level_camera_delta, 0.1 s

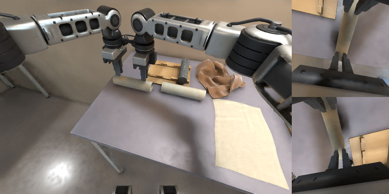R -6 331 407, 0 100 0, 31 0 95, 12. L -120 332 444, 0 100 -1, -32 -1 -95, 12. Base. Head 0 49. Camera 398, 0 75 66, 100 0 0

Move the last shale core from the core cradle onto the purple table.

R500494500 L501493500 B500500500
